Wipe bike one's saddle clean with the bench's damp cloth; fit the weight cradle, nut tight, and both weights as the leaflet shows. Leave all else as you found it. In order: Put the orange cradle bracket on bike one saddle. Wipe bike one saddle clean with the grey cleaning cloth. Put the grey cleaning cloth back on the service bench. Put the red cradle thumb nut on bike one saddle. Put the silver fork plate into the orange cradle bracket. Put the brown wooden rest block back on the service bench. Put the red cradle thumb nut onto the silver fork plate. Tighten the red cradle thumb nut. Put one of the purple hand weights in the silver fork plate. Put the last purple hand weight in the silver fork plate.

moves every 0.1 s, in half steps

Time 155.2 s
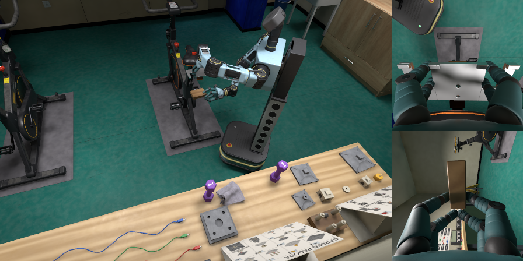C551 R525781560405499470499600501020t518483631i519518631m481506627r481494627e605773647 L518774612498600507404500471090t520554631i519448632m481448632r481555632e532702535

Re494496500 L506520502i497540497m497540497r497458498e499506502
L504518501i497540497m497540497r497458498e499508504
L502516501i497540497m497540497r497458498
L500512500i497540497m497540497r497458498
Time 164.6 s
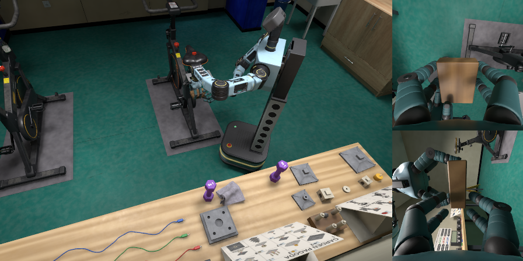C551 R525781559404498471498600501038t519473631i519527631m481526631r481474631e605773647 L508779563501600502463498593064t519540631i519460631m481460631r481540631e540709494

L445496481
R502496501500498500500 L432494477499498502500
R506486493503490503500 L434486484499488502500e489492522
R510474486506482508500 L443476495499476502500
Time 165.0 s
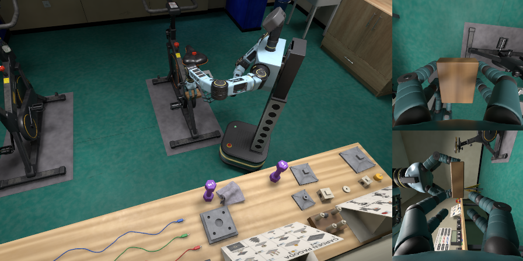C551 R525781559405498469498600501038t519473631i519527631m481526631r481474631e604773647 L498779559501600502462499592064t519540631i519460631m481460631r481540631e539709496

R513460477510472516500 L457464510499462502500
R517448470513464521500 L469456520499454502500
R517440463514460523500 L475452526499450502500
R517438463514456523500 L479450529499450502500
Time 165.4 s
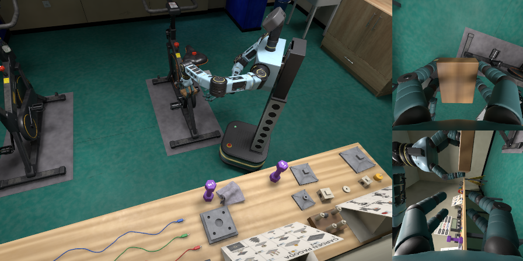C551 R528773554412492453488599506038t519473631i519527631m481526631r481474631e601769652 L492773561500600502442499581064t519540631i519460631m481460631r481540631e537706500

R518436462514456523500 L478450531500448500500
R520438462514456523500 L480450532498448499500
R520438462514456523500 L480450532498448499500
R521440465516456524500 L480448532498448499500
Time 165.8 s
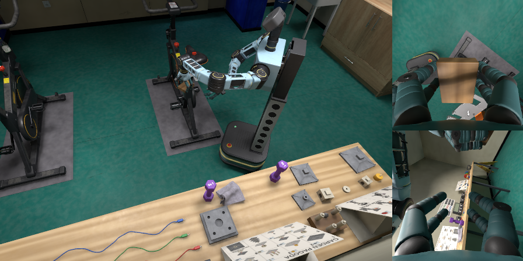C551 R531763548427486433474596509038t519473631i519527631m481526631r481474631e594763657 L488765566500600501421499561064t519540631i519460631m481460631r481540631e535703506

R524446470518456522500 L481448530500448500500
R530456478521458521500e465446527 L481450530500450500500
R536468486525460520500e468444530 L480450532500450500500
R540478491528462519500e472444531 L480450532499450502500
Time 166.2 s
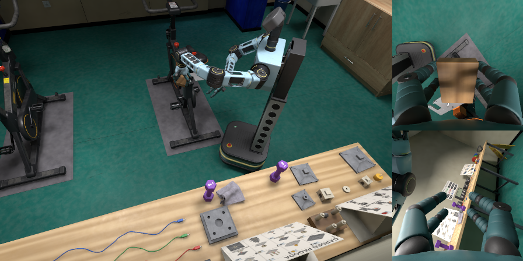C551 R535756543446487417460591512038t519473631i519527631m481526631r481474631e589754661 L484757571500600501407500536064t519540631i519460631m481460631r481540631e534701512

R543482494530464519500 L480448532499448502500
R545486497530464517500 L483450530500448500500
R547486497532464518500 L481450530500448500500
R547488497532464518500 L480450532498448499500
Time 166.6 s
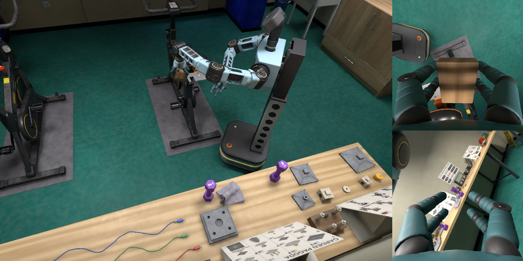C551 R541754542462495408450585517038t519473631i519527631m481526631r481474631e585745665 L481751575500600501401500511064t519540631i519460631m481460631r481540631e533698520

R547488497532464518500 L480448532498448499500
R546490499532464518500 L483450530498450499500
R546492508534464519500 L484456526499456502500
R545500516535466517500 L489466522499466502500
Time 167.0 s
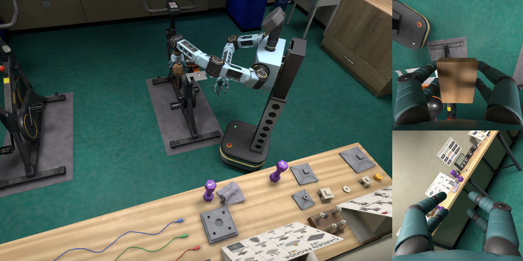C551 R549753542483512402436574520038t519473631i519527631m481526631r481474631e582738668 L477742580501600500402501479064t519540631i519460631m481460631r481540631e534695530

R545510530538470513500 L494478513499478502500
R544518540541472510500
R541526550543474509500 L501494502
R540528554543474511500
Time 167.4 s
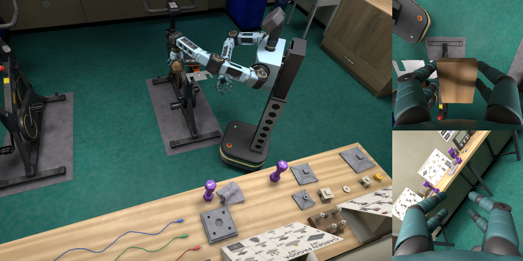C551 R556756547497532405428565524038t519473631i519527631m481526631r481474631e582730672 L475739582500600500405500470064t519540631i519460631m481460631r481540631e534695533

R539528558543474511500
R538528560545476511500
R534526567545478509500
R529524576548480508500
